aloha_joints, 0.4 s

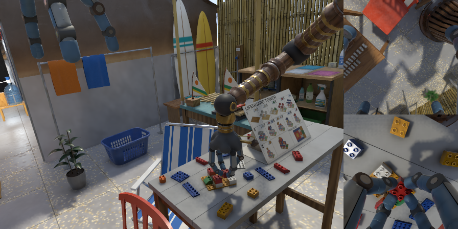R joints 41 62 -123 111 50 -73 19, 470 -80 90, 1 1 -100, 41 91 1, 25, tips 0 -22 178, 22 -1 178, 0 22 178, -22 0 178. L joints -27 107 70 135 -116 -92 -21, 368 478 633, 0 0 -100, 0 -100 0, 195, tips 0 110 179, 110 0 179, 0 -110 179, -110 0 179. Torso joints 585. Base. Camera -65 572 642, 75 -57 -33, -63 -77 -10
[-0.472, 1.862, 1.214, 2.354, -2.021, -1.610, -0.374, 1.00, 0.000, 0.110, 0.179, 0.110, 0.000, 0.179, 0.000, -0.110, 0.179, -0.110, 0.000, 0.179, 0.710, 1.087, -2.145, 1.943, 0.873, -1.280, 0.338, 0.13, 0.000, -0.022, 0.178, 0.022, -0.001, 0.178, 0.000, 0.022, 0.178, -0.022, 0.000, 0.178, 0.585, 0.000, 0.000, 0.000]

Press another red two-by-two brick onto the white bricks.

[-0.473, 1.861, 1.214, 2.354, -2.021, -1.610, -0.373, 1.00, 0.000, 0.110, 0.179, 0.110, 0.000, 0.179, 0.000, -0.110, 0.179, -0.110, 0.000, 0.179, 0.784, 1.098, -2.188, 1.906, 0.881, -1.233, 0.275, 0.05, 0.000, -0.007, 0.170, -0.001, -0.001, 0.165, 0.001, -0.001, 0.165, 0.000, 0.000, 0.166, 0.585, 0.000, 0.000, 0.000]
